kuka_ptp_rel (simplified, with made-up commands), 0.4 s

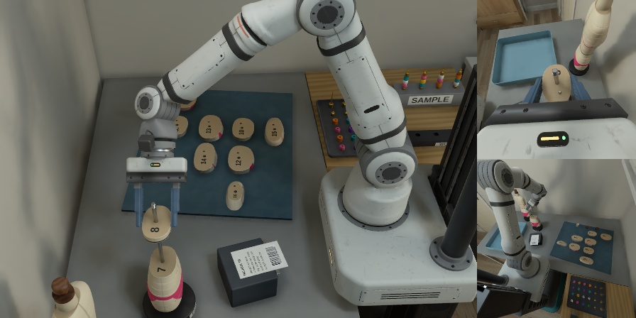R joints 0 20 112 56 62 58, 537 161 302, 3 73 -68, 100 -4 0, 55. Torso joints 538. Base. Camera 404 871 1153, -2 -72 -70, -100 4 0

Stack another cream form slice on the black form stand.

PTP_REL {A1 0.12, A2 6.01, A3 2.69, A4 4.44, A5 -4.46, A6 -8.75}
GRIP(43.7)
